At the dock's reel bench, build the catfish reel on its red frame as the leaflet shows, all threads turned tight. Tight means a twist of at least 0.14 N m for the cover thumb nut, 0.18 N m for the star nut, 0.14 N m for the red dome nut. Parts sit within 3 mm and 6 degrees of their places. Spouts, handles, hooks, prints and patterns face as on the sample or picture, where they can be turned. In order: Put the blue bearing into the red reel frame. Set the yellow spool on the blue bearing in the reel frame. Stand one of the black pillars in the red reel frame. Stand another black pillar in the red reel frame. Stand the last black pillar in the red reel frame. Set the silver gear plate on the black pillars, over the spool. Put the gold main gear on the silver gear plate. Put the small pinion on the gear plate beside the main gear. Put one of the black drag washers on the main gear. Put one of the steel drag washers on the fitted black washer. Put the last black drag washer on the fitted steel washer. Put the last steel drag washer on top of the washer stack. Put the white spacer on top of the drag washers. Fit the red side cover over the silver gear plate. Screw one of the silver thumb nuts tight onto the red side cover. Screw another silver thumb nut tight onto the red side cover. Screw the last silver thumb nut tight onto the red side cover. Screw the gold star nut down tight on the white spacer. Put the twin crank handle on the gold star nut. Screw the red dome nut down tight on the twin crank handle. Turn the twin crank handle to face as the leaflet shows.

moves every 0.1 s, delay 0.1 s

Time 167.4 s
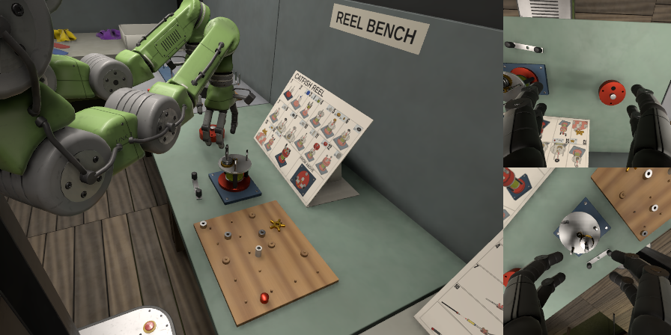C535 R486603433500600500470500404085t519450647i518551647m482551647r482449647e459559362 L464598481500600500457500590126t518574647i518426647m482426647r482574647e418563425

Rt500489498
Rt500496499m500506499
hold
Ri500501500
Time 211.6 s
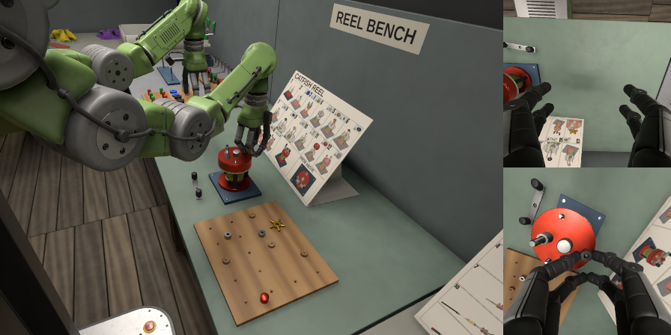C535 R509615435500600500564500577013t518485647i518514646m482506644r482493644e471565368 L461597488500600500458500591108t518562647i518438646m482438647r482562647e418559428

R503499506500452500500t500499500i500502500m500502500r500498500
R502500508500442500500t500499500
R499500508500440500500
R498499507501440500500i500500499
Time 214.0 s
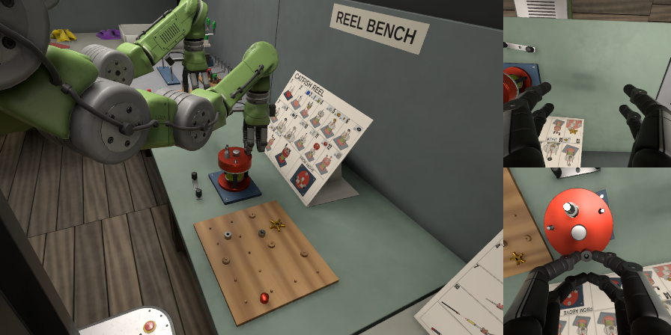C535 R509615438500600500494500600012t518485647i518514646m482506643r482494643e472562371 L461597488500600500458500591108t518562647i518438646m482438647r482562647e418559428

R496499491500556500500t500507498i500491497m500499500r500501500
R497499494500535500500t500506498i500492497m500499500r500501500
R498499497500513500500i500493497m500501500r500499500
Rt500505498i500494498m500502500r500498500
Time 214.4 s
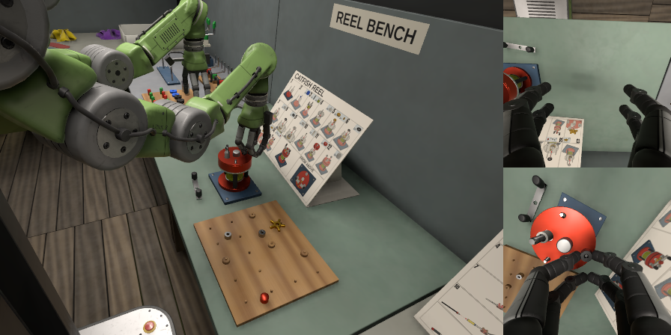C535 R509615435500600500563499578013t518485647i518514647m482507644r482493644e471566368 L461597488500600500458500591108t518562647i518438646m482438647r482562647e418559428

Rt500504499i500495499m500503501r500497501
R500499499500499500500t500503499i500497499m500502501r500498501
R500499499500498500500t500501499i500499499m500499500r500501500
R500499500500492500500t500500499i500500499
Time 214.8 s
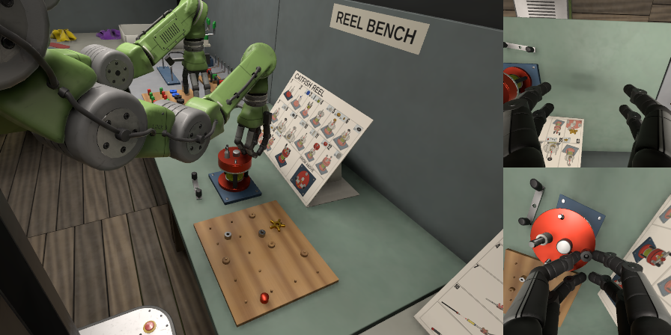C535 R508615435500600500564500576014t518484647i518514647m482509645r482491645e471566368 L461597488500600500458500591108t518562647i518438646m482438647r482562647e418559428

R502499502500472500500t500499500i500501500m500500499r500500499
R503499505500452500500t500498500i500502500m500502500r500498500
R502499507500442500500i500502500
R499499508500441500500r500498500
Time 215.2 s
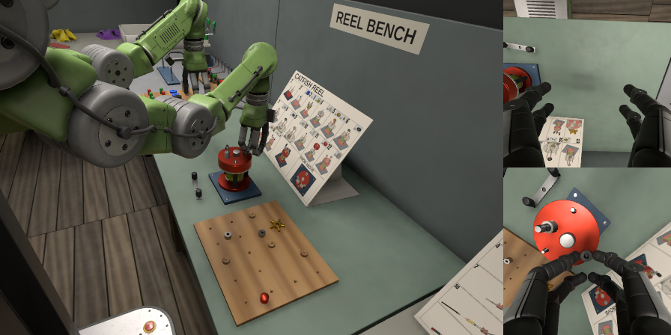C535 R509615437500600500530500595017t518483647i518516647m482509644r482491644e472563369 L461597488500600500458500591108t518562647i518438646m482438647r482562647e418559428

R497499508500440500500t500501500m500504501r500496501
R496499507500440500500m500505502r500495502
R494498506501440500500m500505502r500495502
R492499504501440500500m500504501r500496501
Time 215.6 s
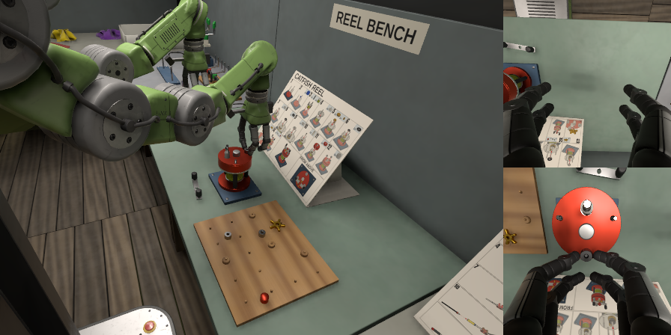C535 R509615441500600500445500583018t518483647i518517647m482512645r482487645e472559373 L461597488500600500458500591108t518562647i518438646m482438647r482562647e418559428

R491500503500440500500
R491499501500444500500
R494498499500465500500
R497499498500487500500
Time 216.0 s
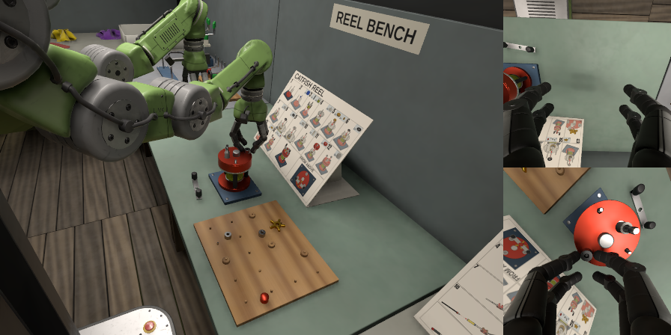C535 R505615443500600500401500511018t518483647i518517647m482516646r482484646e471557373 L461597488500600500458500591108t518562647i518438646m482438647r482562647e418559428

hold
hold
R500499498500503500500t501504500i500497500m500498501r500502501
R501499498500508500500t501504499i500495499m500496499r500504499
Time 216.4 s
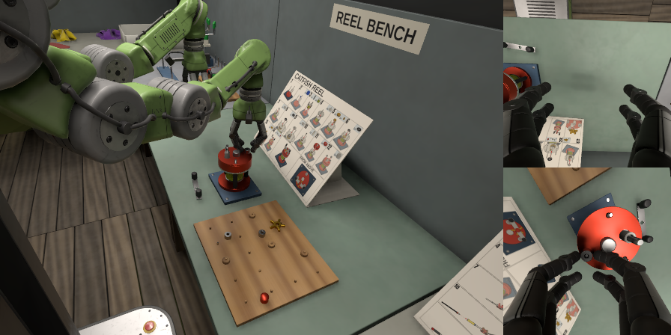C535 R505615443500600500400500500018t518483647i518517647m482516646r482484646e471557373 L461597488500600500458500591108t518562647i518438646m482438647r482562647e418559428

R504499498500528500500t500511495i500484494m500485494r500515494
R507500497500548500500t500517492i500476489m500477489r500522489
R508499495501558499500t500514493i500480490m500483492r500516492
R507498493500560499500t500514494i500480491m500489495r500511495
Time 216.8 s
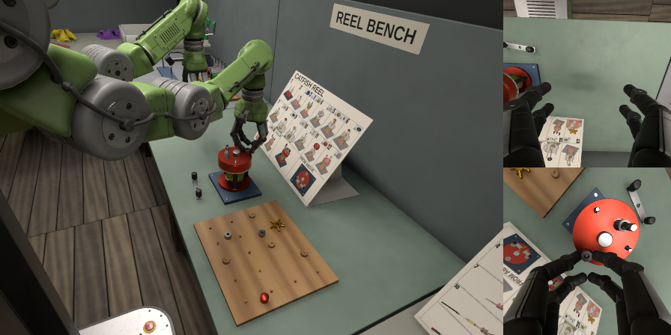C535 R507615442500600499408500538012t518486646i518514646m482506643r482494643e472558374 L461597488500600500458500591108t518562647i518438646m482438647r482562647e418559428

R505498491500560500500t500513495i500481492m500491496r500509496
R503499490500560500500i500482492
R502499490500560500500
R500498489500560500500t500512495i500483493m500492497r500508497
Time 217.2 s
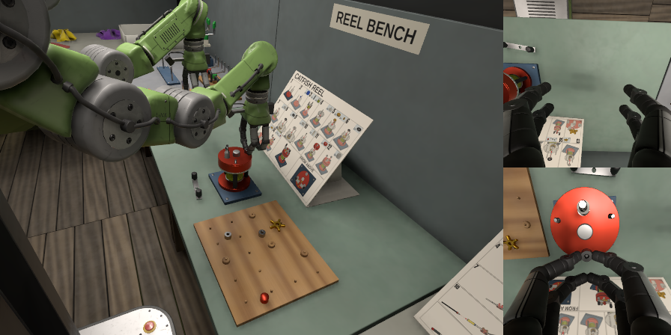C535 R509615439500600500472500596012t518486646i518514646m482506643r482494643e472561372 L461597488500600500458500591108t518562647i518438646m482438647r482562647e418559428

R498498489500560500500i500485494m500493497r500507497
R496499491500556500500t500511496m500494498r500506498
R497499494500535500500t500510496i500486495m500495498r500505498
R498499497500513500500i500488495m500496498r500504498
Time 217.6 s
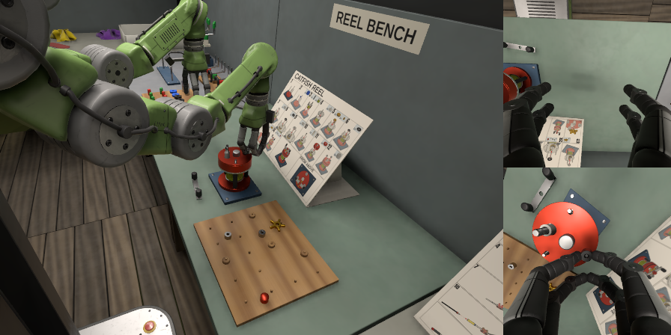C535 R509615435500600500555500583012t518486647i518514646m482506643r482494643e472565369 L461597488500600500458500591108t518562647i518438646m482438647r482562647e418559428

Rt500509497i500489496m500497499r500503499
Rt500508497i500490496m500498499r500502499
Rt500506498i500493498
R500499499500498500500t500502499i500497499m500499500r500501500
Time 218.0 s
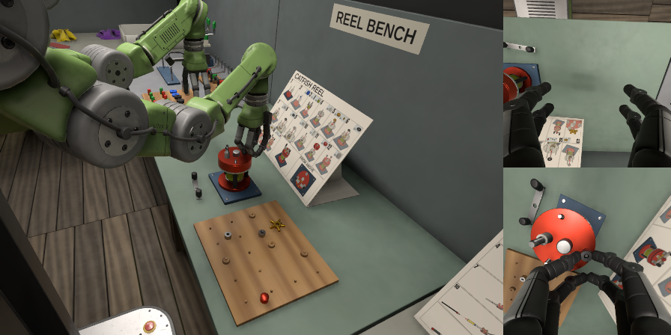C535 R508615435500600500565500576012t518485647i518514646m482506644r482493643e471566368 L461597488500600500458500591108t518562647i518438646m482438647r482562647e418559428

R500499500500492500500t500499500i500501500m500500499r500500499
R502499502500472500500i500501500m500501500r500499500
R503499506501452500500t500499500i500502500m500502500r500498500
R502499508501442500500
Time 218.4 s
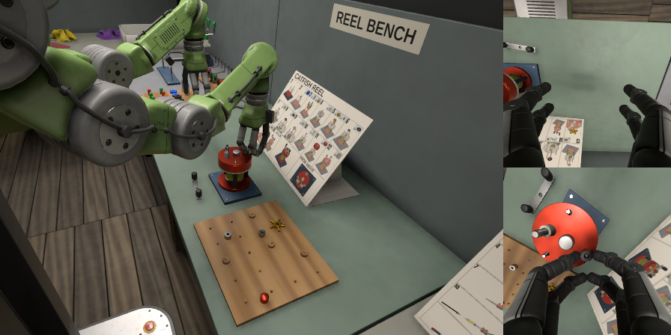C535 R509615436500600500540500592016t518484647i518516647m482507643r482492643e472565369 L461597488500600500458500591108t518562647i518438646m482438647r482562647e418559428

R500499508500440500500t500499500
R497499507500440500500
R495498507501440500500m500501500r500499500
R493499506501440500500t500501500m500505502r500496502
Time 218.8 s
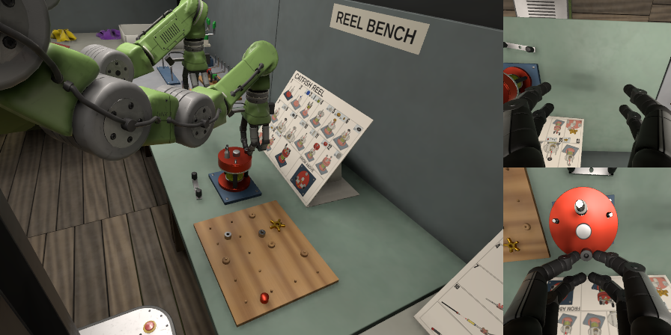C535 R509615440500600500454500589018t518482647i518517647m482509644r482491644e473560372 L461597488500600500458500591108t518562647i518438646m482438647r482562647e418559428

R493499504500440499500m500506502r500495502
R491499502500440500500m500506502r500494502
R491499501500444500500
R494499500500465500500
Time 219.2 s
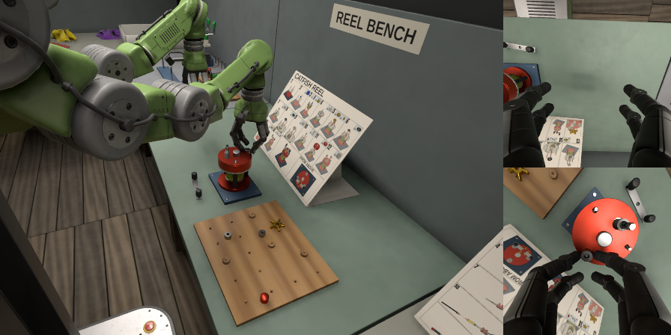C535 R506615442500600500402500521017t518483647i518517647m482514646r482486646e471558373 L461597488500600500458500591108t518562647i518438646m482438647r482562647e418559428

hold
hold
R499499498501500500500
hold
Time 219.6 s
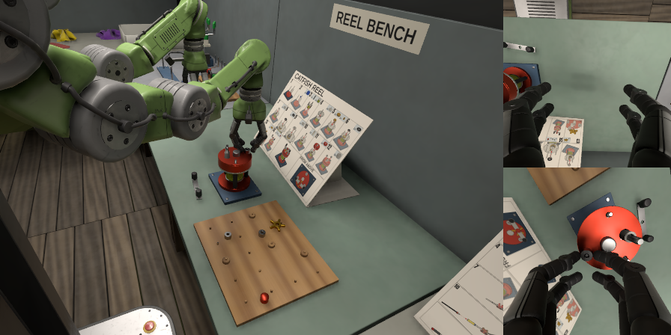C535 R505615443500600500400500500017t518483647i518517647m482515646r482484646e471558374 L461597488500600500458500591108t518562647i518438646m482438647r482562647e418559428

R500499498500500500500
hold
hold
R499500498500502500500t500503500i500497500m500499501r500501501
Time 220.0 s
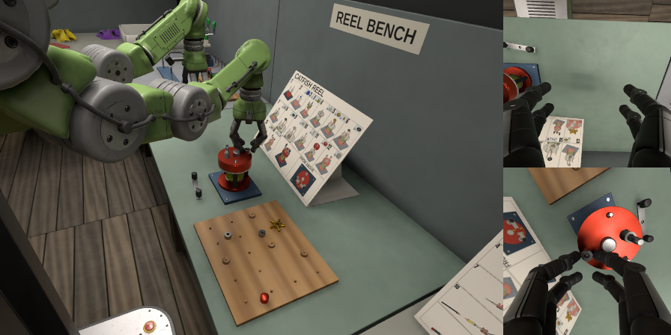C535 R505615443500600500400500500017t518483647i518517647m482515646r482484646e471558373 L461597488500600500458500591108t518562647i518438646m482438647r482562647e418559428

R500500498500508500500t500504499i500496499m500498500r500502500
R504499498500528500500t500512495i500485494m500486494r500514495
R507499496500548500500t501519491i500475488m500476488r500523489
R508499495500558500500t501517492i500477489m500480490
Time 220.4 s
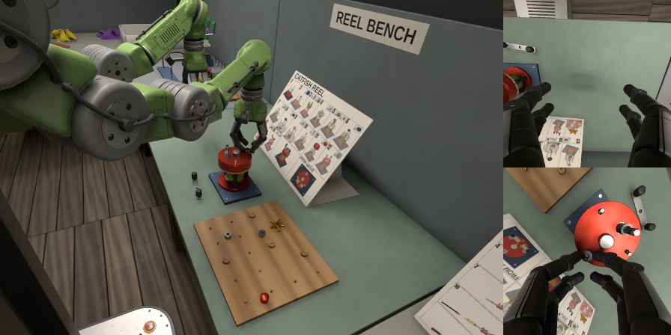C535 R506615442500600500404500528012t518486646i518514646m482508644r482491644e471558373 L461597488500600500458500591108t518562647i518438646m482438647r482562647e418559428

R507499493500560500500t501516494i500479491m500488495r500512495
R505498491500560500500t500514495i500481492m500491497r500509496
R503498490500560499500t500513495i500482493m500492497r500508497
R501499490500560499500t500511495i500485494m500495498r500506497
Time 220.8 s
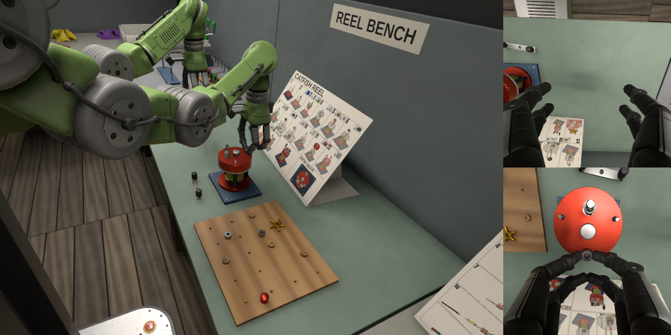C535 R509615440500600500461500592012t519486647i518514646m482505643r482494643e473560372 L461597488500600500458500591108t518562647i518438646m482438647r482562647e418559428

R499499490500560500500t500508496i500489496m500498499r500502499
R497498490500560500500t500506497i500492497m500501500r500499500
R496499491500556500500t500506498i500494498m500502501r500498501
R497499494500535500500i500493498
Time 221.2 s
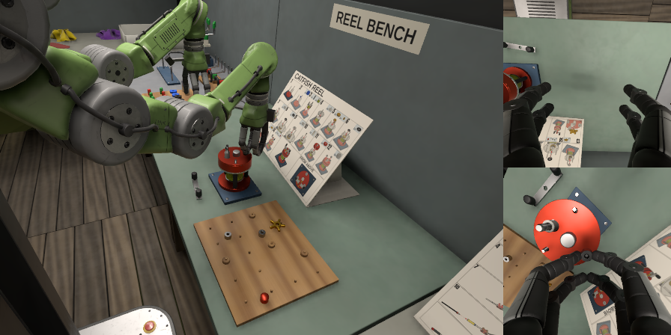C535 R509615436500600500547500588013t518485647i518514646m482506643r482492644e472564369 L461597488500600500458500591108t518562647i518438646m482438647r482562647e418559428

R499498497500513500500t500508497i500491496m500498499r500502499
Rt500509497
Rt500508497i500491497m500499499r500502499
Ri501492497r500501500
hold
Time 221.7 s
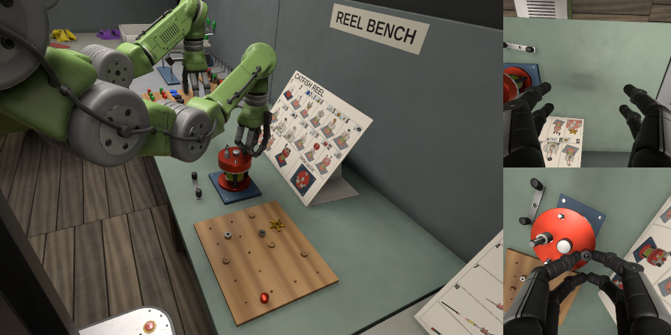C535 R508615435500600499564500576013t518485647i518514646m482507643r482492644e471566369 L461597488500600500458500591108t518562647i518438646m482438647r482562647e418559428

R499499499501499500500t500504499i500496499
R500499499501497500500t500500501i500499500r500500499
R501499501500484500500t500499500i500501500m500501500r500499500
R502499504500461500500t500499499i500502499m500502500r500498500
R502499507500445500500t500499499r500498500
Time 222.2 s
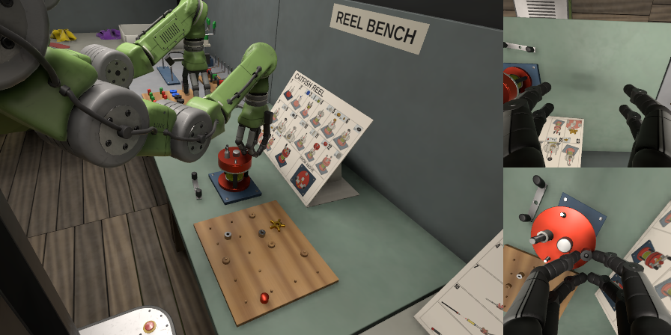C535 R509615435500600500556500583015t518484648i518515647m482507643r482492644e472565369 L461597488500600500458500591108t518562647i518438646m482438647r482562647e418559428

R501499508500441500500m500502500r500498500
R499499508500441500500t500499500
R496499507501440500500i500499500
R494500506501440500500
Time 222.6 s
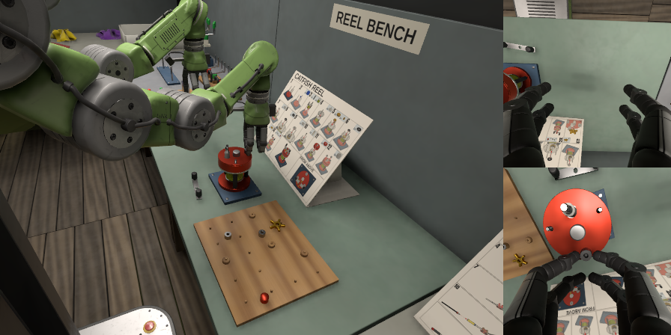C535 R509615439500600500476500597018t518482647i518516646m482509643r482490644e473561372 L461597488500600500458500591108t518562647i518438646m482438647r482562647e418559428

R493499505500440500500i500500501m500503502r500497502
R492499503500440500500t500501500m500505502r500496502
R491499502500440500500
R492500500500453500500m500503501
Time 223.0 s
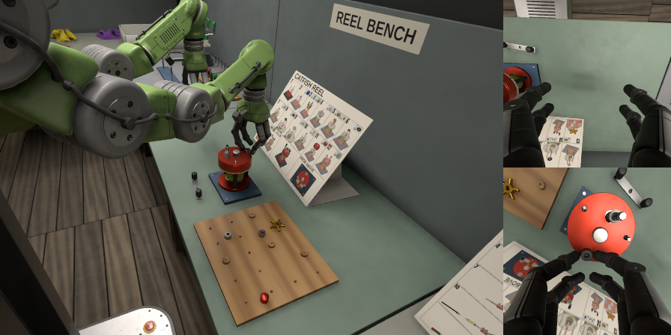C535 R507615442500600500409500542018t518482647i518517646m482512645r482488645e472558373 L461597488500600500458500591108t518562647i518438646m482438647r482562647e418559428

R496499499501477500500m500502501r500498501
Rm500502501r500498501
R500499498500500500500
hold
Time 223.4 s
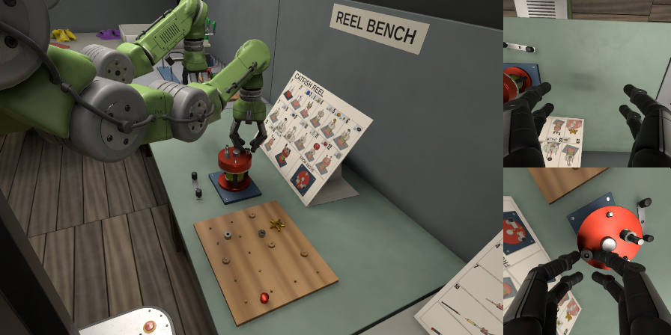C535 R505615443500600500400500500017t518483647i518517647m482515646r482485646e471558373 L461597488500600500458500591108t518562647i518438646m482438647r482562647e418559428

Rr500499500
R499499498500501500500t500502499i500498499r500501499
R500499498500503500500t500508497i500490497m500492497r500509497
R502499498500517500500t500515494i500480492m500482492r500519492
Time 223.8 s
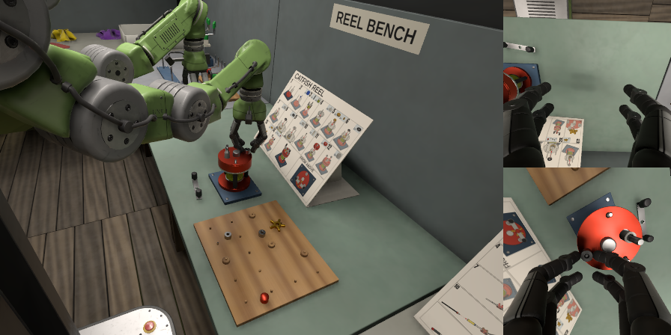C535 R505615443500600500400500501016t518484647i518516646m482515646r482485646e471558373 L461597488500600500458500591108t518562647i518438646m482438647r482562647e418559428

R505499497500539500500t500521490i500471485m500472486r500528486
R508498496500554500500t500521489i500471484r500523487
R508498494500559500500t501520491i500473486m500482491r500518491
R506498492500560499500t501517493i500476489m500485493r500515493
